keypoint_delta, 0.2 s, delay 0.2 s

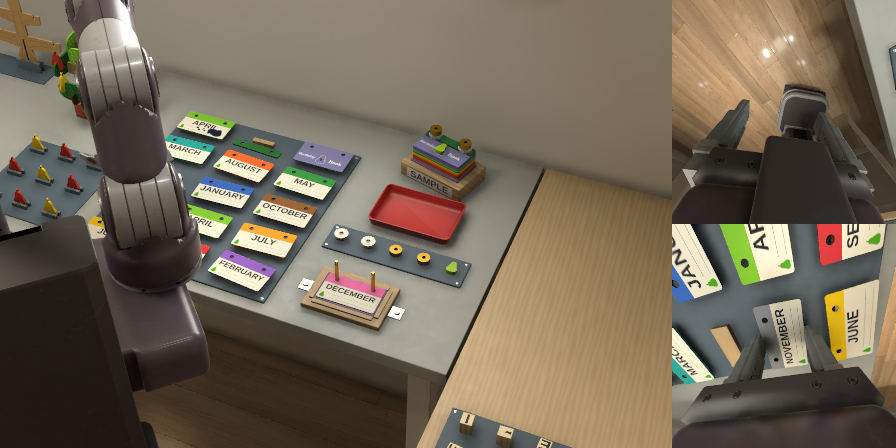R -383 1215 1367, 0 100 0, -45 0 -89, 55. L -814 1135 1230, 0 100 0, 94 0 35, 94. Base. Camera 1235, -2 69 73, 100 3 0

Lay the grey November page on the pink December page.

R501488498499500498503501507 L500500500 B500500500
